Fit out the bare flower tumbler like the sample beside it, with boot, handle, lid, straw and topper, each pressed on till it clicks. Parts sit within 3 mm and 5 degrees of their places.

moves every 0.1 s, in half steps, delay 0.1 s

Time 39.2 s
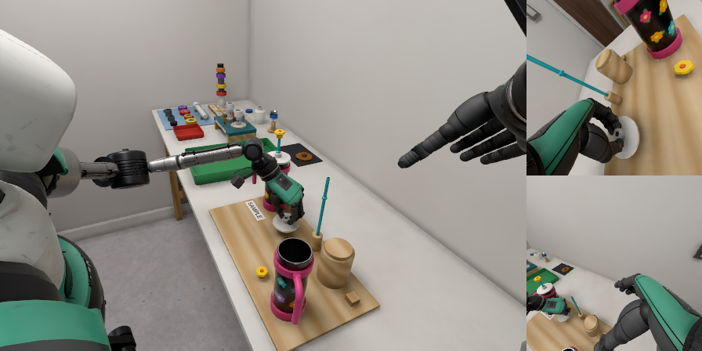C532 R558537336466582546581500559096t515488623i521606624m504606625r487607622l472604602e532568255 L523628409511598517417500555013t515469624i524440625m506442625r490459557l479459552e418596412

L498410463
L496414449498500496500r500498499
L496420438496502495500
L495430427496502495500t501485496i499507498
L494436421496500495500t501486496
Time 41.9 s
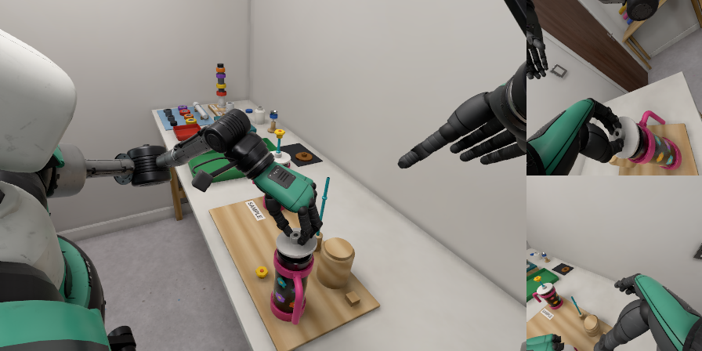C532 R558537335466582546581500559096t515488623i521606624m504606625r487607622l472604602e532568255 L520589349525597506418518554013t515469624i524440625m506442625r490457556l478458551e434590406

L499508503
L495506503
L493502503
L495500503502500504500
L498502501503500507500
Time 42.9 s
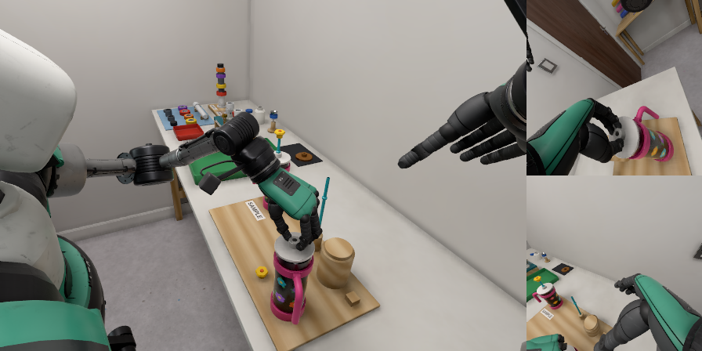C532 R558537335466582546581500559096t515488623i521606624m504606625r487607622l472604602e532568255 L520592350516598510417508555013t515469624i524440625m506442625r490457556l478458551e437588405

L501508497
L500508500
L500512500t500485495i499508497
L500516500t501482495i498509497m500508497
L500518500t501480493i498510496
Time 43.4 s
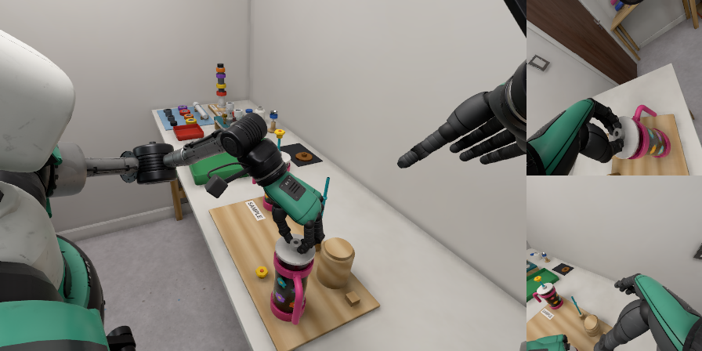C532 R557536335466582546581500559096t515488623i521606624m504606625r487607622l472604602e532568255 L521593349512598513417503555013t514469624i524440625m506443625r490457556l478458551e439587403

L499522503
L499526503
L501528502t504480493i499509497m499509495
L501532502
L501536502
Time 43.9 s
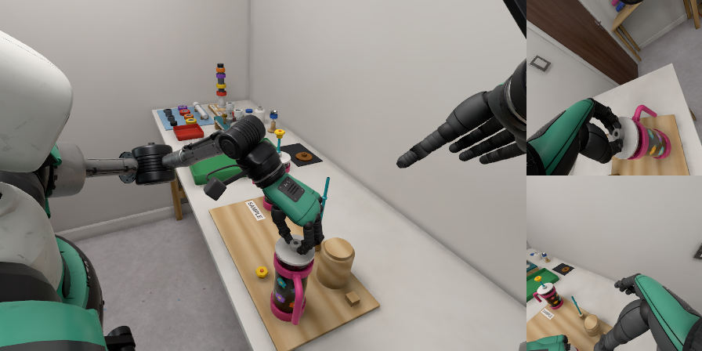C532 R557536335466582546581500559096t515488623i521606624m504606625r487607622l472604602e532568255 L521594349513598513417504555012t513469624i523440624m506443625r490457556l478458551e439588404

L503502501501500502500
R505502502
hold
L498502501
hold
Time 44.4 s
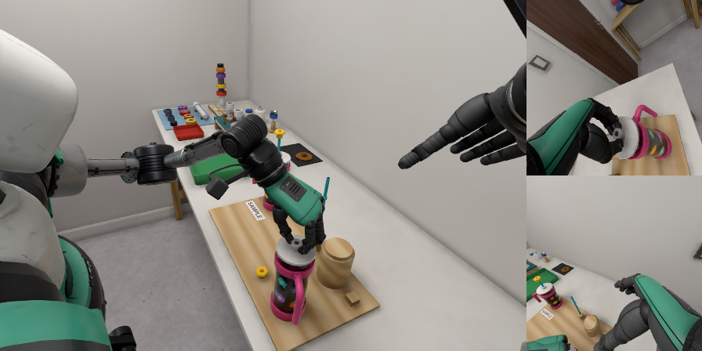C532 R558537336466582546581500559096t515488623i521606624m504606625r487607622l472604602e533568255 L521593349513598513417503555012t514469623i524440625m506443624r490457556l478458551e439587403

hold
hold
L500500500501500502500t501486496i499507498m500506498
L498498501t500496499i500502499m500502499
L500496500t500501500i500499500m500499500
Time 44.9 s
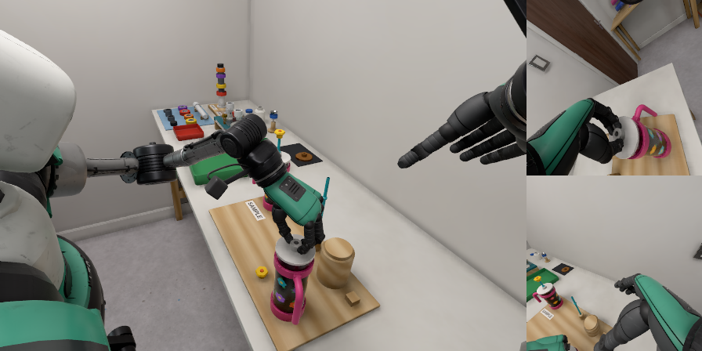C532 R558537335466582546581500559096t515488623i521606624m504606625r487607622l472604602e532568255 L521593349512598514417503555013t514469623i524440625m506443624r490457556l478458551e439587403

L500490500t500501500i500499500
L502474504498498501500t500501500i500498500m500498500
L506460513498496501500t500502500i500498500m500498500
L519456537498488501500t500506500i500494500m500491500r500501502l500501502
L532456560497480503500t500504500i500494500m500491500r500503503
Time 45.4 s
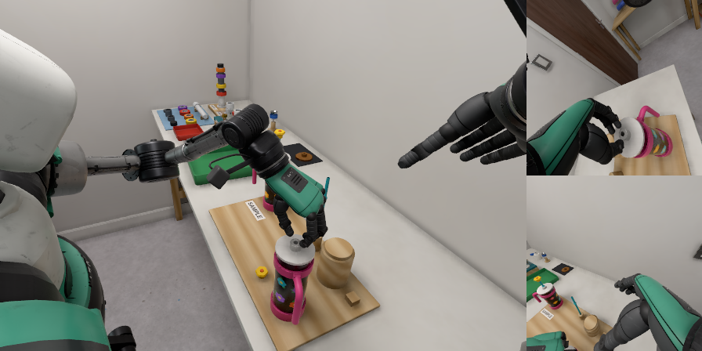C532 R558537335466582546581500559096t515488623i521606624m504606625r487607622l472604602e532568255 L521589350511598513416502554017t514471624i524438625m506440625r490457556l478458551e441584403

L540462576495474504500t501503500i500495500r500503505l500502505
L541468584493472503500m500496501r500501506l500501503
L543472588495470503500i500498501
L543474588495470504500r500500502l501500502
L542476586495470504500r500500502
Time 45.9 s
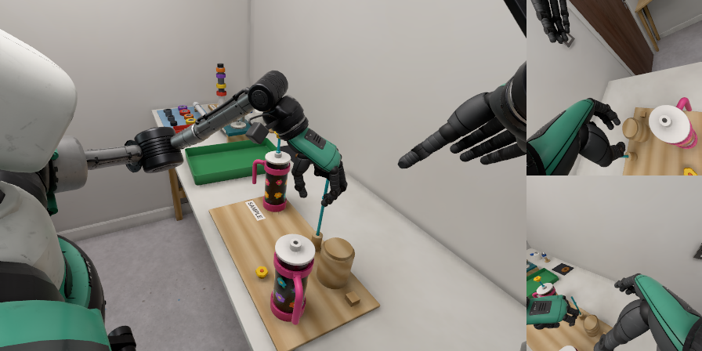C532 R558537336466582546581500559096t515488623i521606624m504606625r487607622l472604602e532568255 L531579370505599510406501533030t515476624i524431625m506430625r490460563l478460556e443577404

L543482584495470503500t500500501r500500502
L541494578496474502500r500500502l500500502
L534508568496478502500
L519520540498486501500r500500501
L507526515
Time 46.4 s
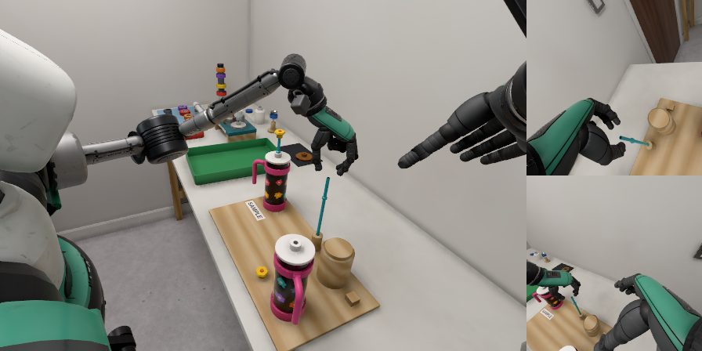C532 R558537335466582546581500559096t515488623i521606624m504606625r487607622l472604602e532568255 L542576391499600505400499509031t515476625i524430626m506430625r490460566l478461559e447569402

L501518502
L499508498
hold
hold
hold
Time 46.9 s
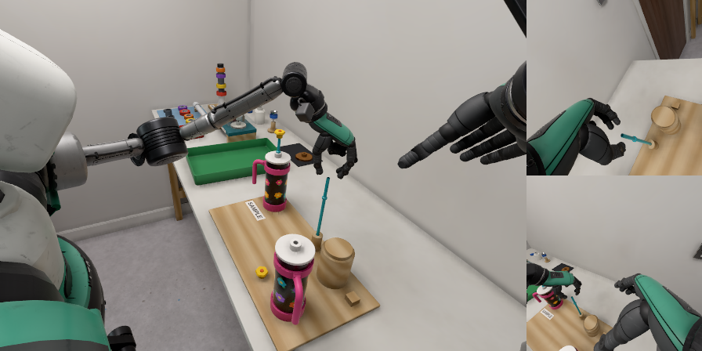C532 R558537335466582546581500559096t515488623i521606624m504606625r487607622l472604602e532568255 L543580393499600505400499506031t515476625i524430626m506430625r490460566l478461559e446571402

L497524497501500497500t500494500i499506500m500505500
L496548495
L497560497t500494500i500507500m500505500e480534509
L497558499499500498500t500495500i500507500m500505500e482528508
L500544500t500495500i500507500m500505500
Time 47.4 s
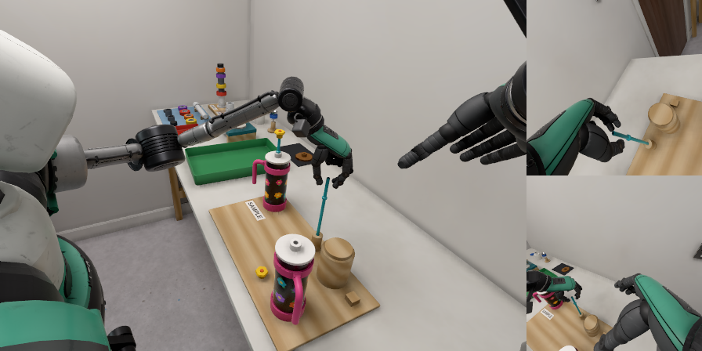C532 R558537335466582546581500559096t515488623i521606624m504606625r487607622l472604602e532568255 L542588393500600506400500506020t515470625i524436626m506435625r490460566l478461559e444576404

L500528500t500495500i500507500m500505500
Lt500495500i500507500m500505500
Lt500494500i500507500m500505500
L500498500t500494499m500506499
Lt500494500m500506500
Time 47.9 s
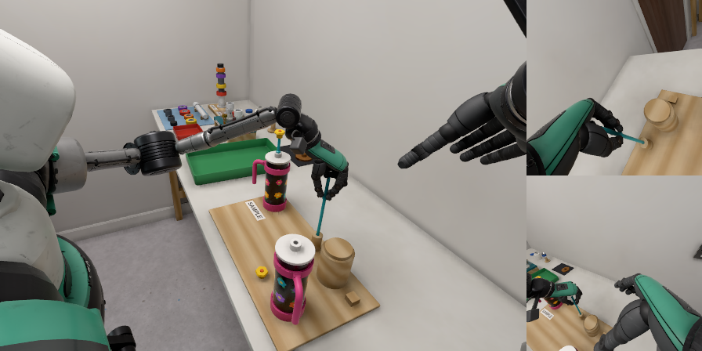C532 R558537335466582546581500559096t515488623i521606624m504606625r487607622l472604602e532568255 L542595393501600505400500506003t515463625i524446626m506443626r490460566l478461559e442580404

Lt500497499i499504499m500501499
Lt500492497i499505498m500503498r500500499l501500499
Lt500489496i499506498m500504497r500500497l501500497
Li499504498m500505497
Li499503499m500507497r500500497
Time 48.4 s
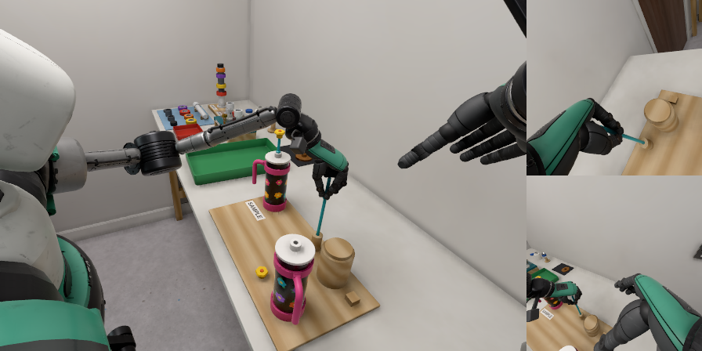C532 R558537335466582546581500559096t515488623i521606624m504606625r487607622l472604602e532568255 L542595393501600505400501506000t515460624i524451625m506443626r490460565l479461558e442580404

Lt500492497r500500497l500500498
Li499504498m500506497l500500498
Lr500500497l500499498
hold
L500488500t500493498i499502500m500505498r500499497l500499498
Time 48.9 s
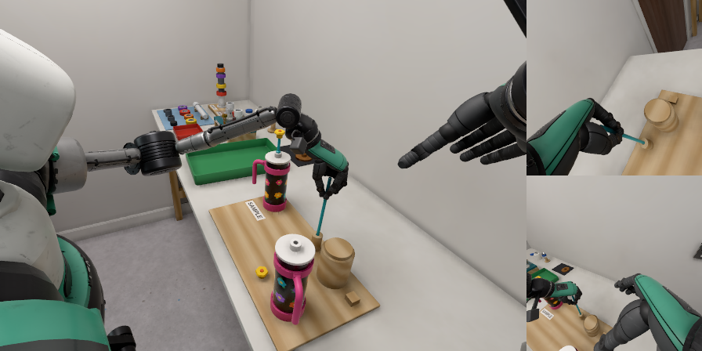C532 R558537335466582546581500559096t515488623i521606624m504606625r487607622l472604602e532568255 L542595393501600505400501506000t515459624i524452625m506443626r490460561l479460554e442580404

L500472500t500494498
L499450498t500495498m500504498r500499499
L497434497l500500501
L489418481t500496499i499501500r500499501
L482412462r500500502
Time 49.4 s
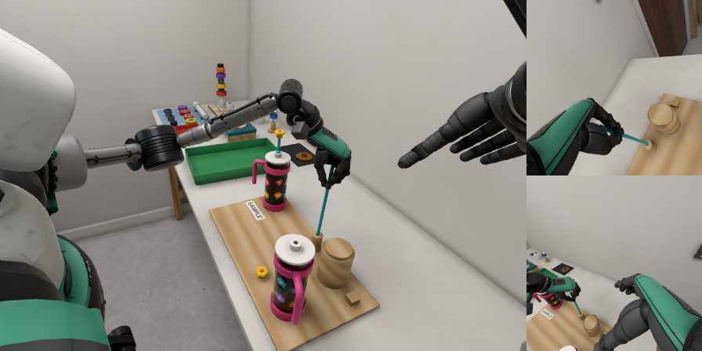C532 R558537336466582546581500559096t515488623i521606624m504606625r487607622l472604602e532568255 L542586393501600505400501506000t515459624i524452625m506443626r490459558l478459553e444575404

L474412444l501501501
L467418434l501501501
L463422429e509454496
L462424427r499500501l500500501e503438501
L462426427t501496499e498428501
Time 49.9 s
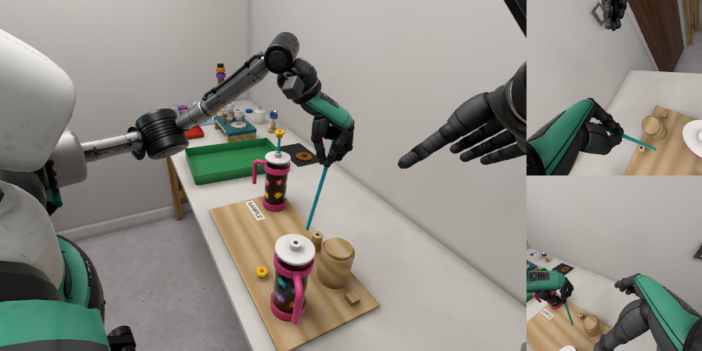C532 R558537335466582546581500559096t515488623i521606624m504606625r487607622l472604602e532568255 L535563378501600505400501506000t514460624i523452625m506443626r490459560l479460554e447565402

L461428425e499426494
L462428423e495418489
L462432423e486412489
L464446431e486424484
L469464442e491448486
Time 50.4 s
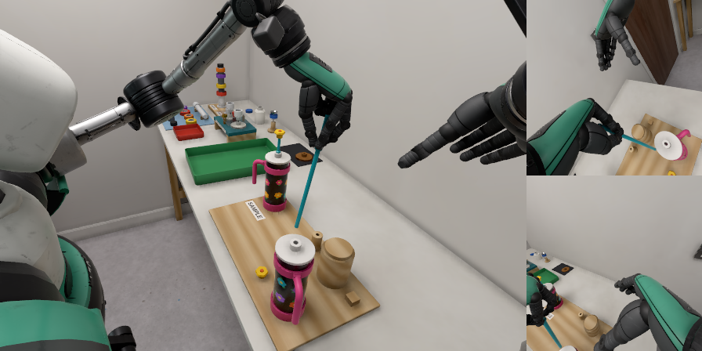C532 R558537336466582546581500559096t515488623i521606624m504606625r487607622l472604602e532568255 L525544357501600506400501506000t514460624i523452625m506443626r490459561l478460555e445543401

L481492465e491472495
L493516485e491490504
L499520498e496504506
L500514500
L498508501
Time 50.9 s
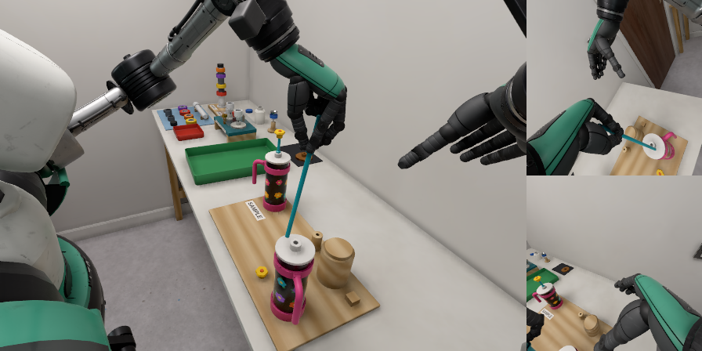C532 R558537336466582546581500559096t515488623i521606624m504606625r487607622l472604602e532568255 L520543349501600505400501507000t514460624i523452625m506443626r490459561l478460555e443536400

hold
L500500500
hold
hold
hold
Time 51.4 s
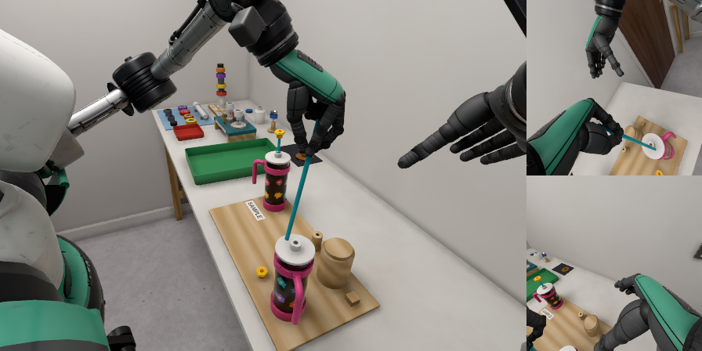C532 R558537335466582546581500559096t515488623i521606624m504606625r487607622l472604602e532568255 L520544349501600505400501507000t514460624i523452625m506443626r490459561l478460555e443537400

hold
L503500501
L508502503
L511504504
L511504504
L508504503
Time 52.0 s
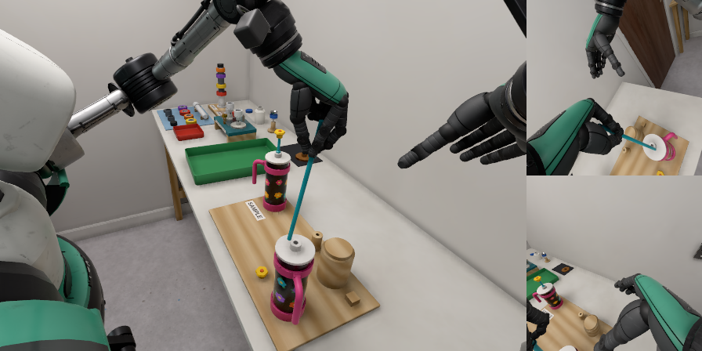C532 R558537335466582546581500559096t515488623i521606624m504606625r487607622l472604602e532568255 L522545349501600505400501507000t514460624i523452625m506443626r490459561l478460555e443538400

L508504503
L510504502
L511504504
L508506503
L503508501
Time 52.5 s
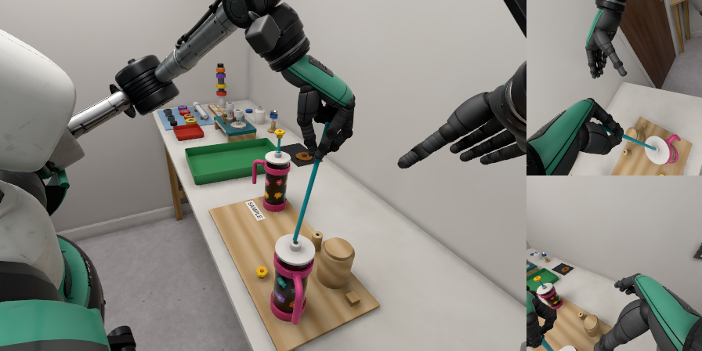C532 R558537335466582546581500559096t515488623i521606624m504606625r487607622l472604602e532568255 L524546350501600505400501507000t514460624i523452625m506443626r490459561l478460555e444538399

L500510500
L500510500
L500510500
L500510500
L498508501
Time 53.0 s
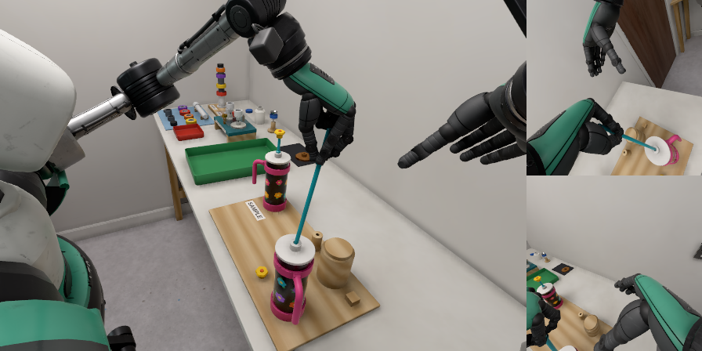C532 R558537335466582546581500559096t515488623i521606624m504606625r487607622l472604602e532568255 L525548351501600505400501507000t514460624i523452625m506443626r490459561l478460555e444540400

L498504501
hold
hold
L488512492t501495498
L475526489t501494498i500502499m500505498
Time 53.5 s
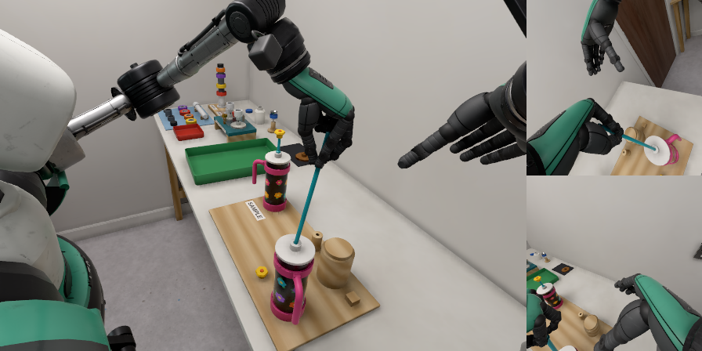C532 R558537335466582546581500559096t515488623i521606624m504606625r487607622l472604602e532568255 L525550351501600505400501507000t514460624i523452625m506443626r490459561l478460555e444541401

L471540489r500500499l500500499
L473552490
L484564494i500497501r500499498e489528518
L494576496i500499500e489532518
L499582498e492534515
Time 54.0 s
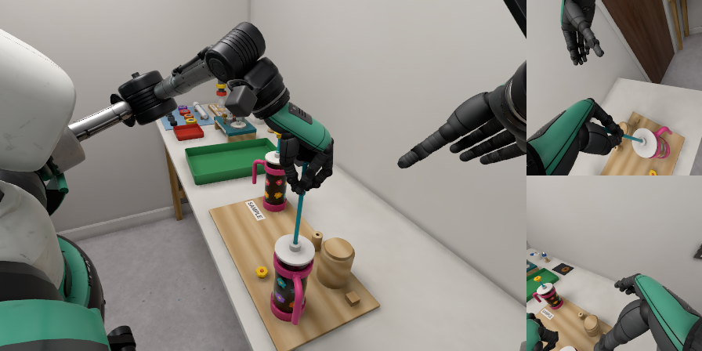C532 R558537336466582546581500559096t515488623i521606624m504606625r487607622l472604602e532568255 L519564348501600505400501506000t514460624i523455624m507442626r490459559l478460554e441547405

L500582500i500498501m499505498e492540515
L498578501t502495499i501497501
L497578499r500500501
L500564500m500505498
L500550500t501495498
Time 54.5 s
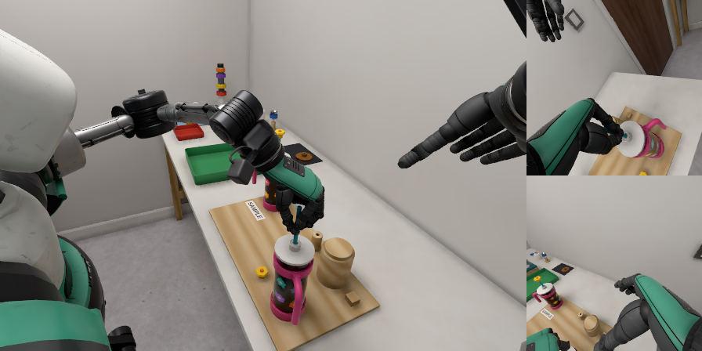C532 R558537336466582546581500559096t515488623i521606624m504606625r487607622l472604602e532568255 L519585348501600505400501507000t514460625i523454624m506442626r490458559l478460554e439557409

L497536499
L497528499
L497532499t502494498i500499500
L498538501t503493498
L498538501r500500499
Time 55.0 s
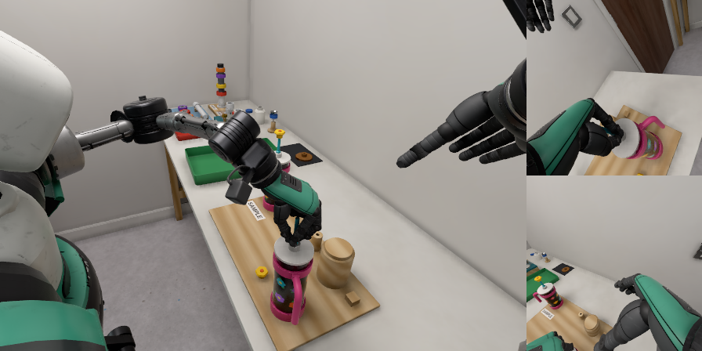C532 R557536335466582546581500559096t515488623i521606624m504606625r487607622l472604602e532568255 L519591348503600505400503506000t513461624i523455624m506443625r490458560l478460554e438561410

L498534501
L498524501
L498514501
L498514501
L498514501
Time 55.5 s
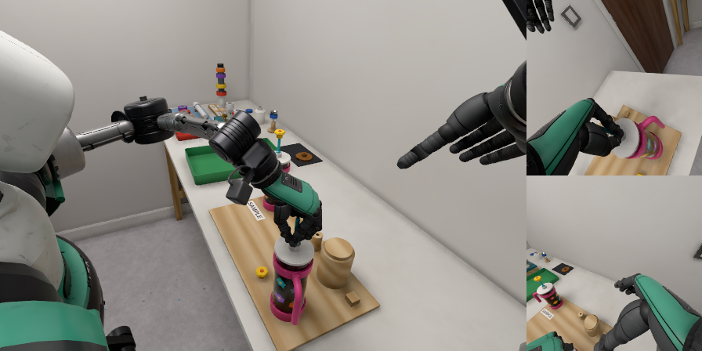C532 R558537335466582546581500559096t515488623i521606624m504606625r487607622l472604602e532568255 L519590348502600505400502506000t513461624i522455624m506442625r490458559l478460554e438561410

hold
hold
L498510501t502494499
L498506501t501497499i500499500m500502499
L500502500t500501500m500499500
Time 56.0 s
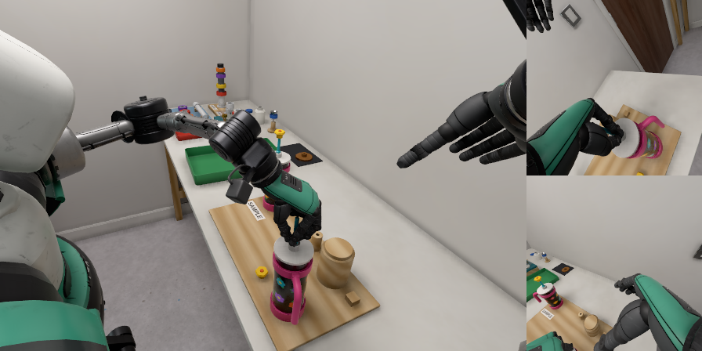C532 R557537335466582546581500559096t515488623i521606624m504606625r487607622l472604602e532568255 L519590348502600505400502506000t513461624i522455624m506442626r490458559l478460554e438561410

L500496500
Lt501502500i500497501m500498500
Lt501502500m500497500
Lt501504500i501493502m500495500
L500498500t502509500i502480501m500488500r500500502l500500502
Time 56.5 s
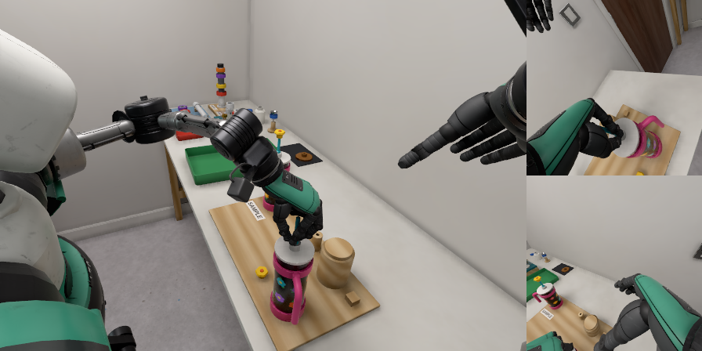C532 R558537335466582546581500559096t515488623i521606624m504606625r487607622l472604602e532568255 L519590348501600505400501507002t512464624i522455624m506440625r490458559l478460554e439561410

L500498500t502514500i503468500m500485500
L500492500t502517500i501462497m500484500e498488501
L500470500t501514500i499477498m500489500r500500502l501500502
L498442501500498500500t501508500i499495501m500495500
L495418504i500505502m500501500r500500502
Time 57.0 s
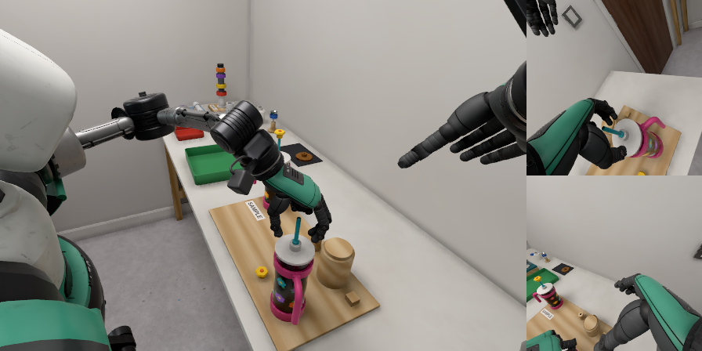C532 R558537336466582546581500559096t515488623i521606624m504606625r487607622l472604602e532568255 L519585348501600505400501506050t514483624i523416623m506420625r490458562l478460557e439559409

L488418517500494500500r500500502l500500502
L467456548498482501500
L452504573498472501500
L452550573498474501500r500501501l501501501e437522540
L463580557500480500500
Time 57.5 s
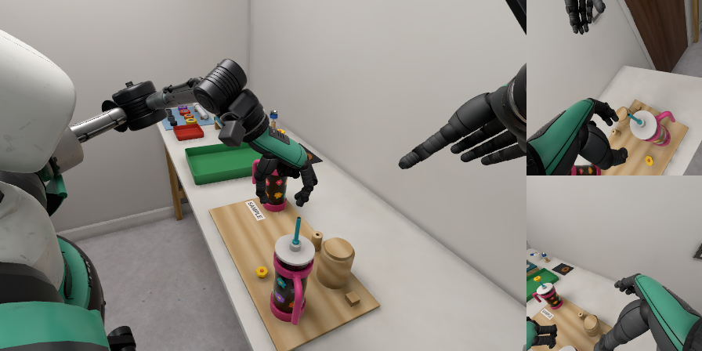C532 R558537335466582546581500559096t515488623i521606624m504606625r487607622l472604602e532568255 L511575359500600504400501491049t515485624i524422625m506422625r490458564l478460559e433554413

L475598536500486500500r500501501
L483604521500490500500r500501501
L489608514501494502500
L492610510501496502500e478544506
L494610507e480542505
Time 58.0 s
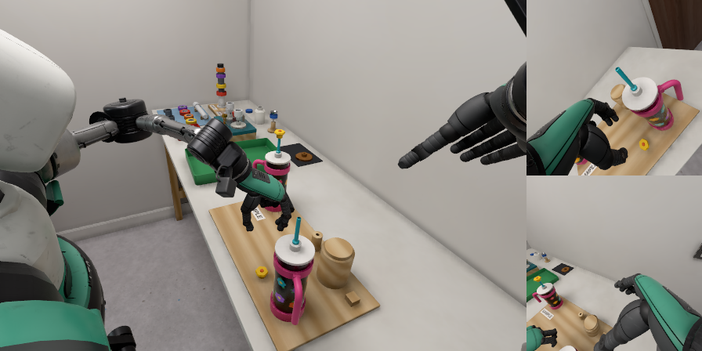C532 R558537335466582546581500559096t515488623i521606624m504606625r487607622l472604602e532568255 L506603367499600504402500481049t515485624i524422625m506422625r490460566l479461560e421566419

L495606504e485544500
L497600503500498500500e488542499
L499586503
L498564501
L499540498
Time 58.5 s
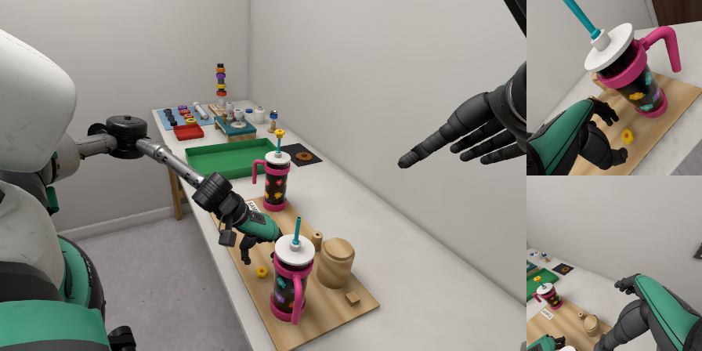C532 R558537335466582546581500559096t515488623i521606624m504606625r487607622l472604602e532568255 L505629369499600504402500480049t515485624i524422625m506422625r490460566l479461560e418577419

L499520498
hold
L500500500
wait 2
L503512501499502498500t500499500i500501500m500501500
L503524501t500495500i500505500m500505500
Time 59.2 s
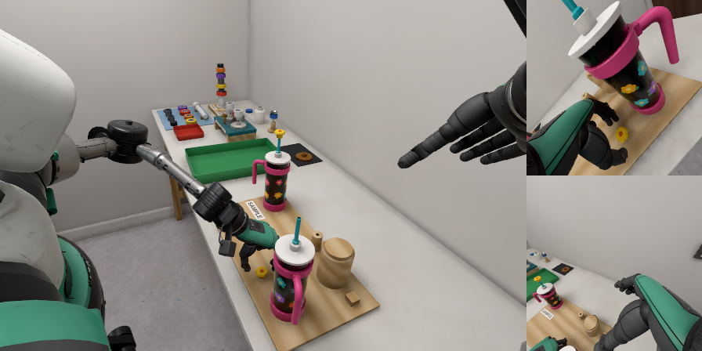C532 R558537335466582546581500559096t515488623i521606624m504606625r487607622l472604602e532568255 L505633368499600504402500480049t515485624i524422625m506422625r490460566l479461560e417580418

L502522499
L500512500t500495500i500505500m500505500
L500504500t500496500i500505500m500505500
Lt500496500i500505500m500505500
Lt500496500i500505500m501505500
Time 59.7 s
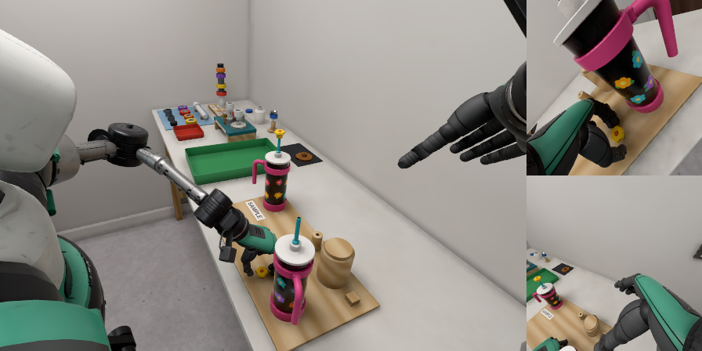C532 R558537335466582546581500559096t515488623i521606624m504606625r487607622l472604602e532568255 L506637368500600504402501480036t515479624i524428625m506428625r490460566l479461560e417582418

Lt500496500i500505500m501505500
Lt500495500i500505500m500505500
Lt500495500i500505500m500505500
Lt500499500i500501500m500501500
Lt500493498i500503499m500503499r500500499l500500499
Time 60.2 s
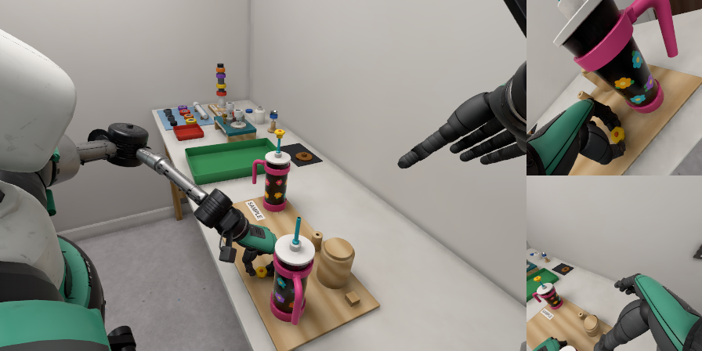C532 R558537335466582546581500559096t515488623i521606624m504606625r487607622l472604602e532568255 L506637368500600504402501480025t515475625i524435626m506436626r490460566l479461560e417582418

Lt501486496i499506498m499505497r500500497l500500498
Lt501481494i499508497m499508496l501500497
L500498500t501483495r500500497
L500486500i499509497m500509497r500500497l501499497
L500468500r500500497
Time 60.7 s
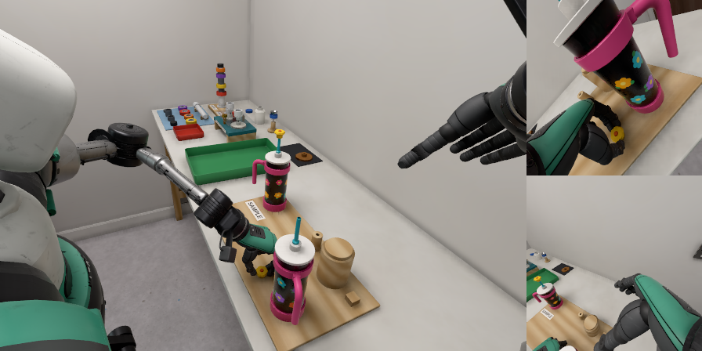C532 R558537335466582546581500559096t515488623i521606624m504606625r487607622l472604602e532568255 L506637368500600504402501480022t515473624i524435625m506436625r490460562l479461557e417582418

L500444500r500500497l500500498
L501422497i498509498r500499497l500500498e506460508
L503406497
L505396496t501483496m500508497r500499498l500499498
L505394491498502501500
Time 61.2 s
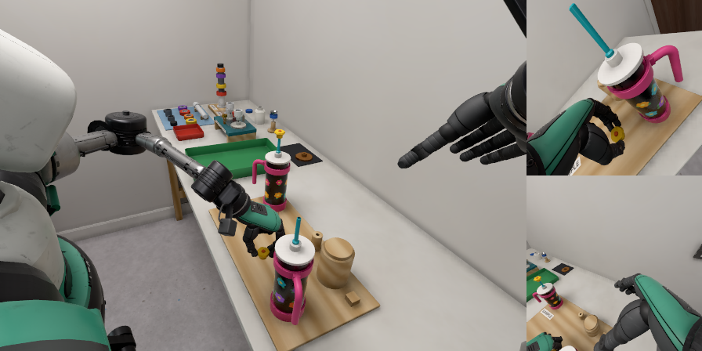C532 R558537335466582546581500559096t515488623i521606624m504606625r487607622l472604602e532568255 L506618368500600504402501480022t515473624i524436625m506436625r490459558l479460553e418574419

L508394488
L513394485500502500500r500499499l500499499e526450495
L515396480e535444486
L519398474500504500500
L524402467500506500500r499499499l500499499
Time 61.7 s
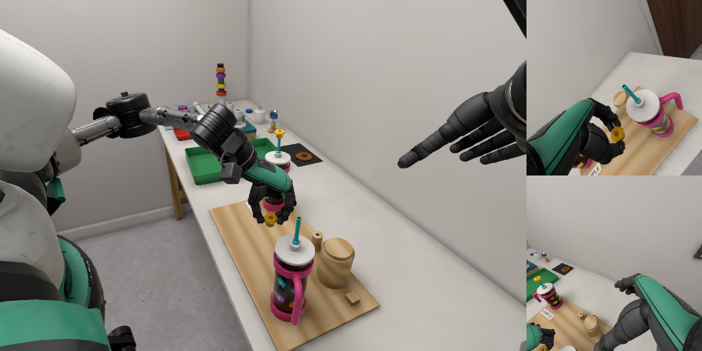C532 R558537336466582546581500559096t515488623i521606624m504606625r487607622l472604602e532568255 L509589364501600503402501482022t515473624i524436625m506436625r490458557l478459552e425562418

L530408460500506500500
L535414453500506500500
L538424449500506500500
L535440453500506500500
L522478468e524480476
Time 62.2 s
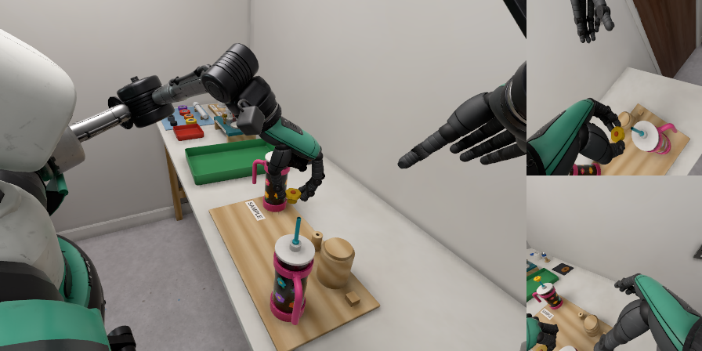C532 R558537335466582546581500559096t515488623i521606624m504606625r487607622l472604602e532568255 L518567352500600503401501488022t515473624i524436625m506436625r490458556l478458551e439550408

L509512487
L504522498
L500516500
L500508500
L500504500
